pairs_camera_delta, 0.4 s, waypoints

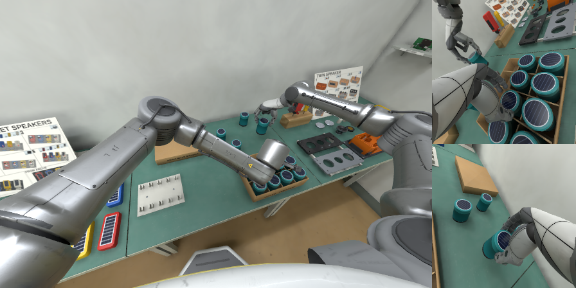R 258 -119 778, 1 66 75, -85 -39 35, 50, tips 13 17 134, 25 82 136, 7 83 136, -11 44 62. L 229 93 652, 0 67 75, -37 69 -62, 53, tips 13 -14 134, 26 -84 136, 7 -84 136, -11 -47 60. Base. Camera 652, 0 -67 -74

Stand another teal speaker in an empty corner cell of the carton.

R: position x=+47 y=+61 z=-59 rotation rx=-0.6 ry=-2.1 rz=-2.3 grip=-14 thumb thumb_x=+0 thumb_y=+18 thumb_z=-3 index index_x=-1 index_y=-9 index_z=-1 middle middle_x=+0 middle_y=-10 middle_z=-2 ring ring_x=+0 ring_y=+2 ring_z=-2 | L: position x=-46 y=-56 z=+23 grip=+15 thumb thumb_x=-1 thumb_y=+6 thumb_z=+0 index index_x=+0 index_y=-9 index_z=+0 middle middle_x=+0 middle_y=-9 middle_z=+0 ring ring_x=+0 ring_y=+4 ring_z=+8 | base forward=+0 left=+0 turn_left=+0.0
